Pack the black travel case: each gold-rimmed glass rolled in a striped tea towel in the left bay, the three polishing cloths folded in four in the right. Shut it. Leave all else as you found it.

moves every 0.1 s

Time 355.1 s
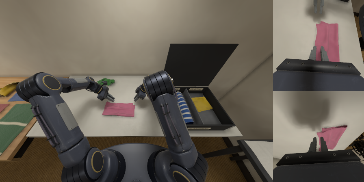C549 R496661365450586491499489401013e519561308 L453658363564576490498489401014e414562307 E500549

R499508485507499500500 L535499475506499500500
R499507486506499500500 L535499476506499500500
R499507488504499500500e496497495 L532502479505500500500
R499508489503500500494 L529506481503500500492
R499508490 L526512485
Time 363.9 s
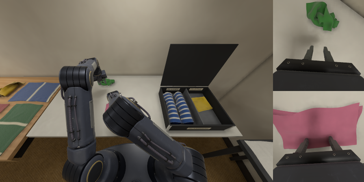C549 R465673337500600499600500495071e490565282 L427644398500598520593492536035e446558315 E500549

hold
hold
R501501499500501500496
R501501499500501500508
R501500499500500500503
hold
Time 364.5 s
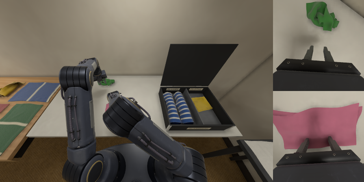C549 R465673337500600500600500495067e490565282 L427644398500598520593492536035e446558315 E500549

hold
R501501499500500500494
R501501499500500500490
R501500499500500500490
R501501499500500500490
hold
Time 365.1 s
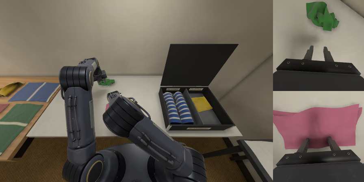C549 R465673337500600500600500495061e490565282 L427644398500598520593492536035e446558315 E500549

R501500499500500500503
R501500499500500500494
R501501499500500500490
R501501499500500500490
R501500499500500500490
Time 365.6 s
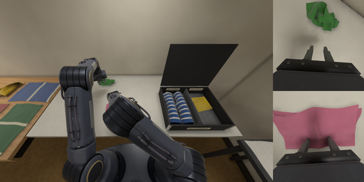C549 R465673337500600500600500495054e490565282 L427644398500598520593492536035e446558315 E500549

hold
R501501499500500500503
R501501499500500500494
hold
hold
R501500499500500500490
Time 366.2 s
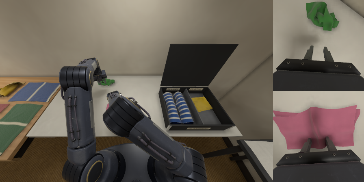C549 R465673337500600500600500495049e490565282 L427644398500598520593492536035e446558315 E500549

R501500498500500500490
R501501498500500500503
hold
hold
hold
hold
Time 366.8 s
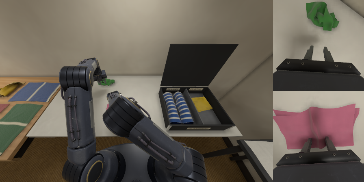C549 R465673337500600500600500495049e490565282 L427644398500598520593492536035e446558315 E500549

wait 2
R501500499500500500490
R501500499500500500490
R501501499500500500490
hold
R501500499500500500503
